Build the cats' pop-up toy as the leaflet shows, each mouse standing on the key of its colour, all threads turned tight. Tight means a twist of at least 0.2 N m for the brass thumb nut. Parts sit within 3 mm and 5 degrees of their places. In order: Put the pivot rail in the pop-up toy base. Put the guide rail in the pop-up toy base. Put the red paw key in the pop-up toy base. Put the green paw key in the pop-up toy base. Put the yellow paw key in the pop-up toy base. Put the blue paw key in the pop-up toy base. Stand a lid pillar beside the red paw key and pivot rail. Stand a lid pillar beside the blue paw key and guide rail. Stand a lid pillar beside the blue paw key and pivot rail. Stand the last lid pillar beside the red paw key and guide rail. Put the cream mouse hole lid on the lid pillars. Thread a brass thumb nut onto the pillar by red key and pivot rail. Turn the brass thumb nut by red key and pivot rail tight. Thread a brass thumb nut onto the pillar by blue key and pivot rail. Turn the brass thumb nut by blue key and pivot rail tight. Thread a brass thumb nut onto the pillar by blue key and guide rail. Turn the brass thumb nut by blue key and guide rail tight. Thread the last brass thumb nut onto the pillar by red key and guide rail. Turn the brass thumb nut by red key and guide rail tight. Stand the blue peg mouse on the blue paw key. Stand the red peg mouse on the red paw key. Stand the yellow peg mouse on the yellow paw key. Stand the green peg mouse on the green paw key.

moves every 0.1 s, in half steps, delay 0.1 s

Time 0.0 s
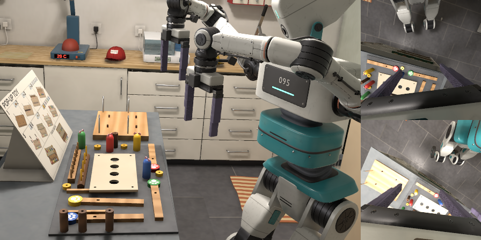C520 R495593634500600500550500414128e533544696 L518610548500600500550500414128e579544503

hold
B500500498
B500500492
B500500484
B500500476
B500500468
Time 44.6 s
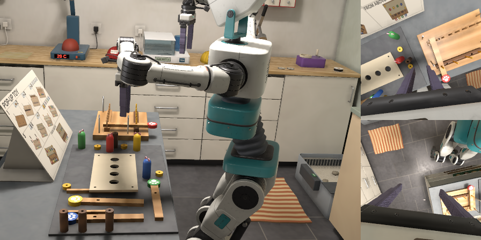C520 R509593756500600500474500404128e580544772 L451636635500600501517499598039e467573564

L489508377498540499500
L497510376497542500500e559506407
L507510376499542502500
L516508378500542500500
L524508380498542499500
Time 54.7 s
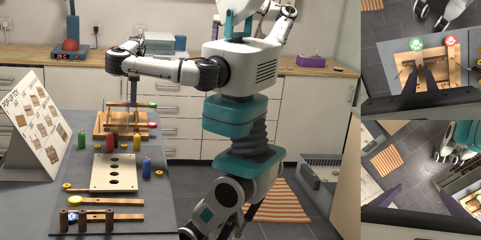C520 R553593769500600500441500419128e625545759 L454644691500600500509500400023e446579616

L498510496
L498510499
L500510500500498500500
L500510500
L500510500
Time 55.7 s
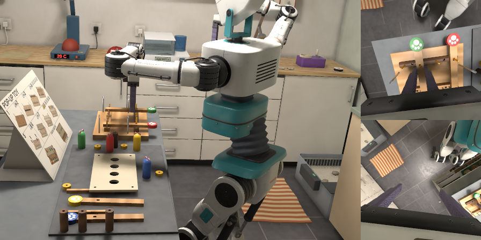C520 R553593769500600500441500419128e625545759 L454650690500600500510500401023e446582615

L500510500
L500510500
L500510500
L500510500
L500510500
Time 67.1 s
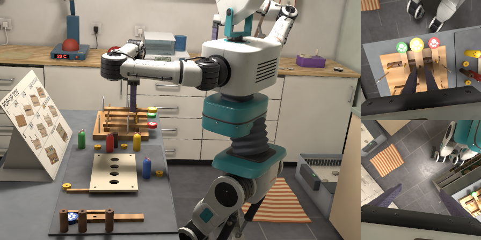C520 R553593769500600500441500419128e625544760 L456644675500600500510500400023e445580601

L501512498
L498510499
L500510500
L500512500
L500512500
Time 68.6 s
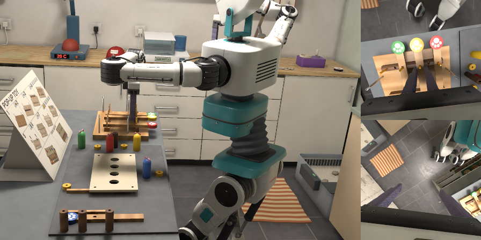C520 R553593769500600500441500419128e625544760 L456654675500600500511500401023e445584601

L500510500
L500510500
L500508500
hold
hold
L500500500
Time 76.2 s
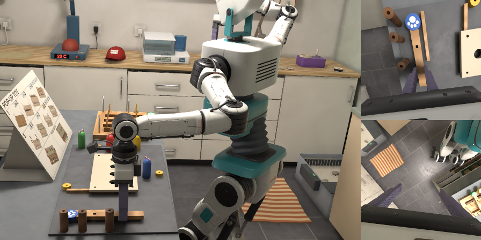C520 R553593769500600500441500419128e625544760 L466662504500600500489500599023e538592526

L474462563500530500500
L464476586500540500500e478496496
L459482602500546500500e464500495
L456480610503552500500e459496494
L458480614503554500500e446494494
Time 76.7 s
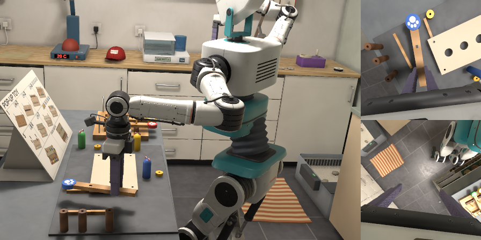C520 R553593769500600500441500419128e625544760 L458653524500600499520501598023e534590525

L460480618502554501500e437496497
L462478617500554500500e430496499
L464478616501554498500e423490501
L465480617503554500500e415490508
L470480618502554501500e409492516
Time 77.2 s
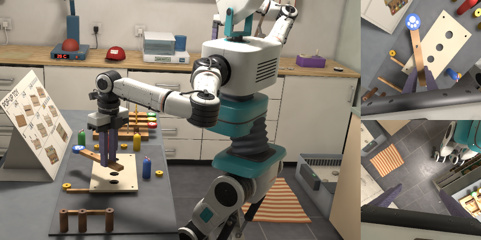C520 R553593769500600500441500419128e625544760 L448647556500600499566501575023e515587525

L471480619502554501500e409490520
L474480619503554500500e404486529
L476480620503554500500e397482542
L477482621502554501500e398482550
L480484621500554500500
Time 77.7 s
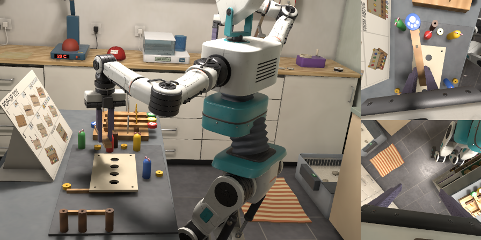C520 R553593769500600500441500419128e625544760 L440641589500600499595500531023e488584532

L483486621500554500500
L484488622503556500500
L486488623503556500500
L489488623502554501500e429478592
L493488624502554501500
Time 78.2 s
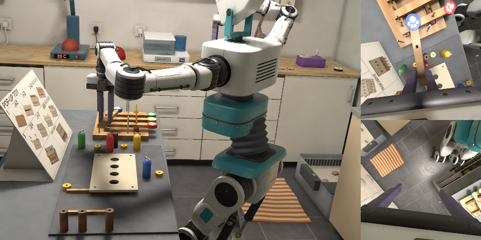C520 R553593769500600500441500419128e625544760 L435638623501600499598499478023e462579554

L495488625502554501500
L497492624503556500500
L499496623503556500500
L501502622502554501500
L503508624502554501500e485494615
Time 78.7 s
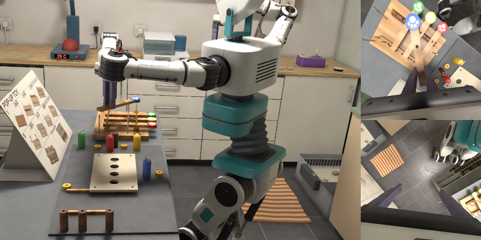C520 R553593769500600500441500419128e625544760 L434635657501600499573499431023e447575584

L504512622502554501500e495494615
L506514620503554502500
L508516617504552501500
L509518600502544501500
L507522579502534501500
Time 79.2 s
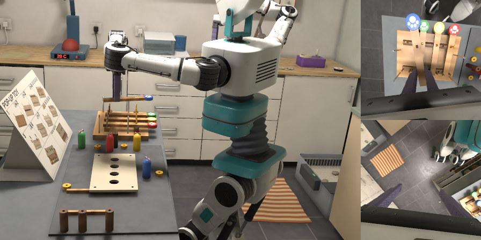C520 R553593769500600500441500419128e625544760 L437639691501600499529499404023e447575617

L504526551502522501500
L501524528502512501500
L499514512
L499504502
hold
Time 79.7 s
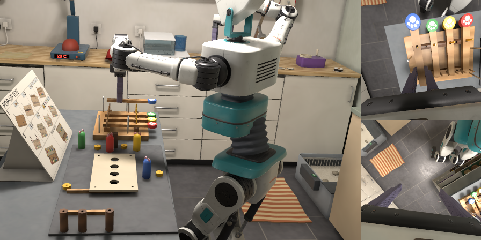C520 R553593769500600500441500419128e625544760 L438644704500600499510499400023e451578630

hold
hold
L498502499
L495506496
L495508496
L497510498
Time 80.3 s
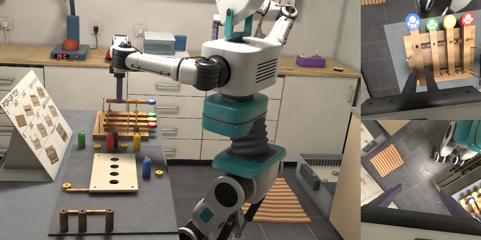C520 R553593769500600500441500419128e625544760 L437645703500600500510500401023e450578630

L498510499
L500512500
L500512500
L500510500
L500510500
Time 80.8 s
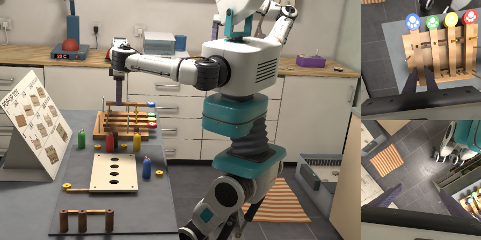C520 R553593769500600500441500419128e625544760 L437648703500600500510500401023e450580629

L500510500
L500510500
L500510500
L500510500
L500510500
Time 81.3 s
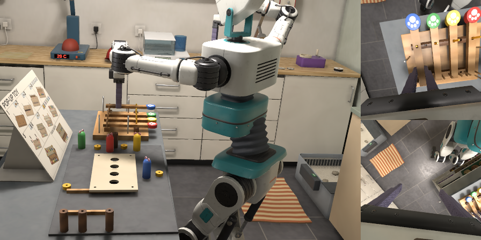C520 R553593769500600500441500419128e625544760 L437651703500600500510500401023e450581629

L500510500
L502510501
L502510501
L500510500
L500510500
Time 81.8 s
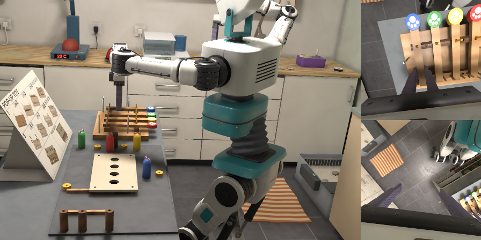C520 R553593769500600500441500419128e625544760 L437654703500600500510500401023e450583630

L500510500
L500510500
hold
hold
L501504498500500500516
hold
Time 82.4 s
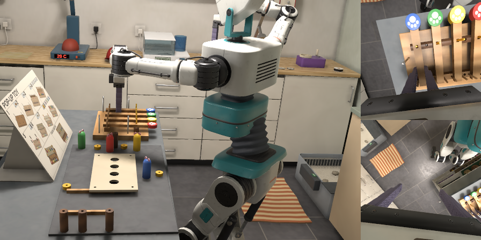C520 R553593769500600500441500419128e625544760 L437656703500600500510500401023e450584630

hold
hold
hold
hold
L500494500
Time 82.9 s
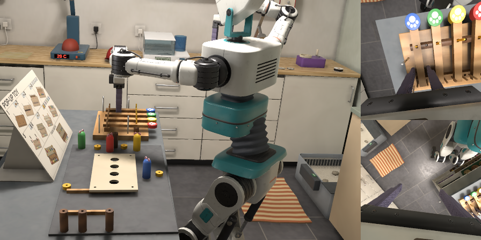C520 R553593769500600500441500419128e625545760 L437656703500600500510500401039e450584629

L498482499
L499468492
L499454472500496500500
L498452448500492500500
L495462418500488500500
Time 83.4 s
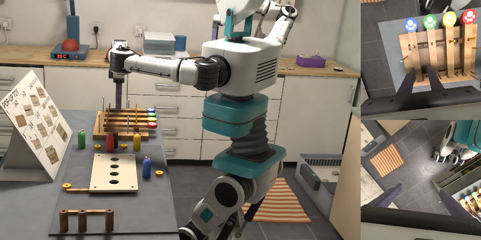C520 R553593769500600500441500419128e625544760 L437648699500600500512500401039e449581626

L493474394500486497500
L495482382500484497500
L496486378498482499500
L498492375498482499500
L499496373498482499500
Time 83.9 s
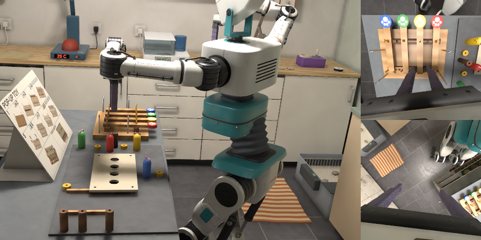C520 R553593769500600500441500419128e625545760 L436642669499600501527501404039e445578597

L502498373498482499500e530498382
L502498373498482499500e541496385
L504498374498482499500
L505498375497482498500
L507500374497482498500
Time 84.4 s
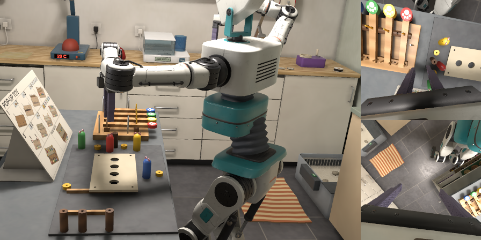C520 R553593769500600500441500419128e625544760 L436641634499600501543501410039e455578564

L507500374498482499500
L509500373498482499500
L511502375498484499500
L513502376498484499500
L513502376498482499500e594514447
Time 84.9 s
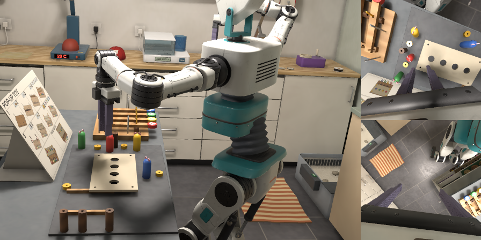C520 R553593769500600500441500419128e625544760 L439641599500600501557501418039e478582538

L515502375498482499500e595518455
L517504377498482499500e594518464
L519504378497482500500
L520504376497482500500
L520502376498482499500
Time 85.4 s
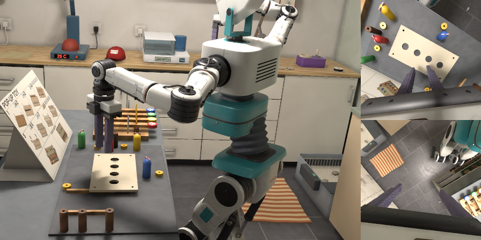C520 R553593769500600500441500419128e625544760 L443642565500600500571500429039e504586526

L521502377498482499500e567506491
L524504377497482500500
L526502378499482502500e550482498
L526502378500482500500
L527502377497482500500
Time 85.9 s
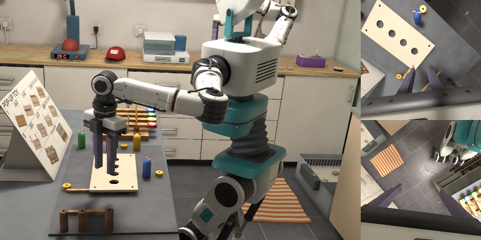C520 R553592769500600500441500419128e625544760 L450643530500600501582501442039e523585524

L529502378497482500500
L528502382497484500500e510496500
L528504392497484500500e504502501
L524502410497486500500e496500499
L516502437498492499500e494498501
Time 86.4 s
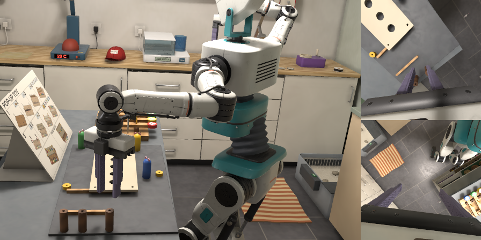C520 R553593769500600500441500419128e625545760 L458644499500600501590500456039e528583524

L508502463498496499500
L501500486
hold
hold
L500500500
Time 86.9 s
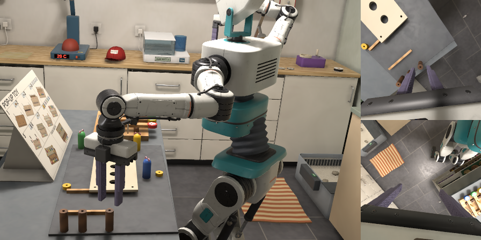C520 R553593769500600500441500419128e625544760 L459644492500600500591500459039e526583524

hold
hold
L499512502
L497526500
L497544500
L497554500
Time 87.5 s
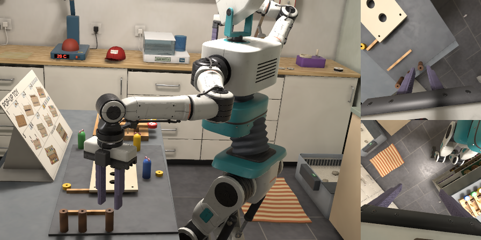C520 R553593769500600500441500419128e625544760 L459648492500600500591500459039e526584524

L500544500
L500526500
L500512500
hold
hold
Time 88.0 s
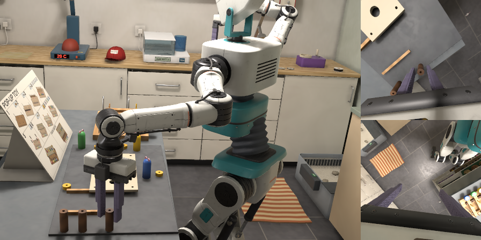C520 R553593769500600500441500419128e625544760 L459656492500600500591500459039e526586524

hold
L500500500500500500461
hold
hold
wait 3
L499492504e500506500
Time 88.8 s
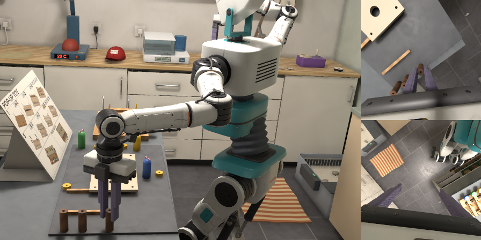C520 R553593769500600500441500419128e625544760 L459656492500600500591500459020e526586524

L497480508
L490470520499504502500
L481464541500508500500
L469466567500512500500
L459474589500516500500e486494499
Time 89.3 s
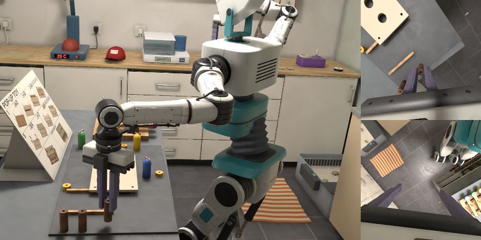C520 R553593769500600500441500419128e625544760 L457650497500600500590500456020e527585524

L456480603503518500500e480502500
L458482609503518500500e470500500
L460482613503520500500e464498500
L464482616502520501500e459496501
L469482615500520500500e458498503
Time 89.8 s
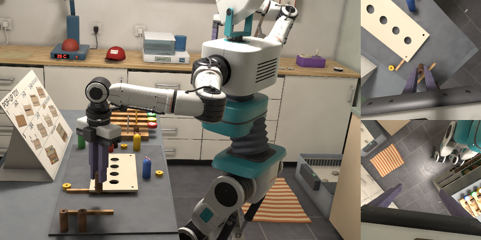C520 R553593769500600500441500419128e625544760 L445644525500600499581500441020e520584524

L475484614501520498500e451502505
L476482616503520500500
L482484618503520500500
L488484620503520500500
L491482619500520500500
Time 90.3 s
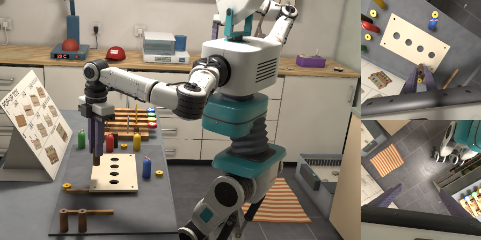C520 R553593769500600500441500419128e625544760 L439639557500600500568500427020e506583526

L494482619500522500500
L500482618501522498500
L505482618503520500500
L510482619503520500500
L515482618503520500500
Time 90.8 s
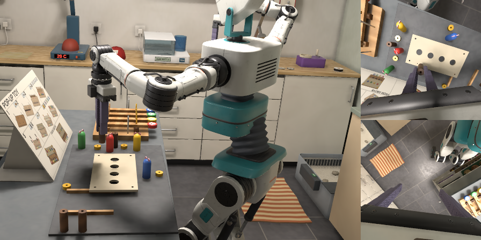C520 R553593769500600500441500419128e625544760 L438634590500600499553499415020e485581534

L520484619500520500500
L524484617500520500500
Re501500498 L526482616503520500500e427488578
L530482614503520500500e434482583
L534482612502518501500e438482594
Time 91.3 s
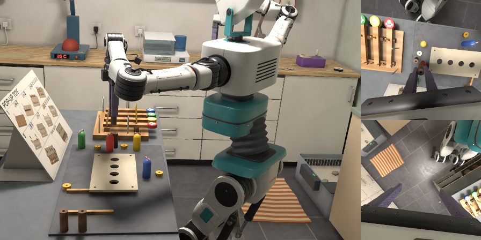C520 R553593769500600500441500419128e625544760 L444630623500600499535499406020e463579553

L535490602501516498500e449488589
L530500586501514498500e463492577
L522510563503512500500
L515516539
L508516519502502501500
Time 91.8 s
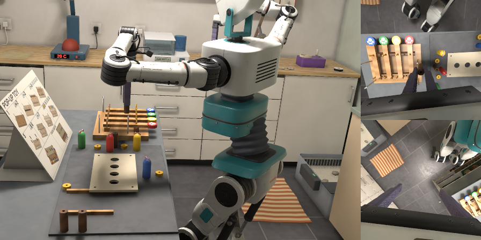C520 R553593769500600500441500419128e625544760 L452628648500600499521499402020e450576575

L504508505500502500500
L500502500
hold
hold
hold
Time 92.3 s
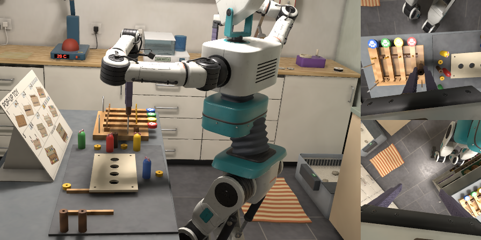C520 R553593769500600500441500419128e625544759 L453630651500600500519500402020e449577577

L500502500
L500506500
L500510500
L497512500
L497512500
L500510500
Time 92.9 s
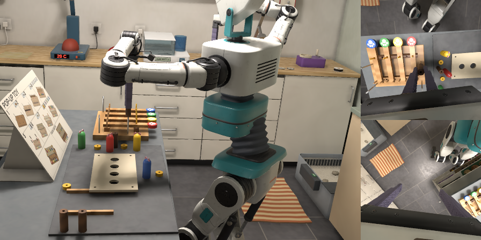C520 R553593769500600500441500419128e625544759 L453633651500600500519500402020e449578577

L500508500
hold
hold
hold
L500512500
L500528500
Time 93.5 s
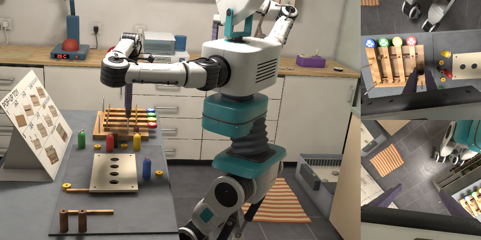C520 R553593769500600500441500419128e625544759 L453634651500600500519500402020e449578577

L500546500
L500560500
L500560500
L501550498
L500534500
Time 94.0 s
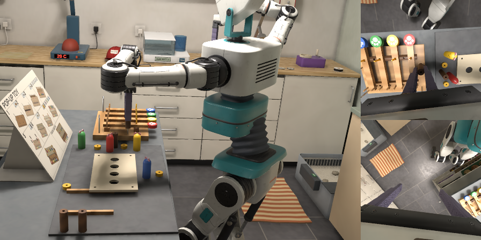C520 R553593769500600500441500419128e625544760 L453647651500600500519500402020e450583576

L500520500
L500508500
hold
hold
L500502500500500500517
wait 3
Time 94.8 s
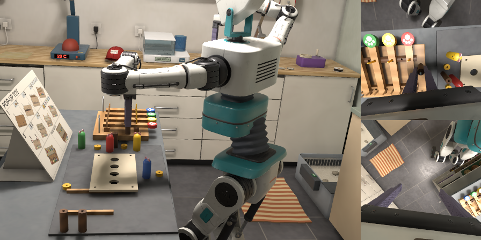C520 R553593769500600500441500419128e625544760 L453652651500600500519500402020e450585576

hold
hold
L500492500
L500476500
L498454496500498500500
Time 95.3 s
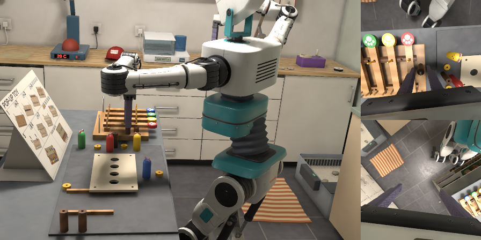C520 R553593769500600500441500419128e625544759 L453651651500600500519500402037e450585576

L494434488500494500500
Re499500502 L489436469500488500500e511472473
L480454447500478500500
L471476422498468499500
L463494401498460499500
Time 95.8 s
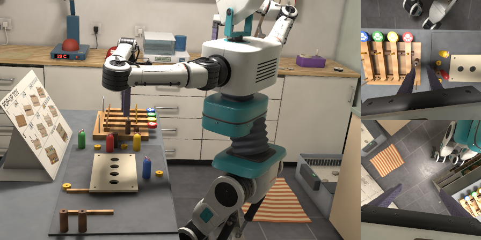C520 R553593769500600500441500419128e625544760 L450637644499600500529501404037e452580569

L461504387500454500500
L462508379500452500500
L463508378500450500500
L466508378498450499500
L469506377497450500500
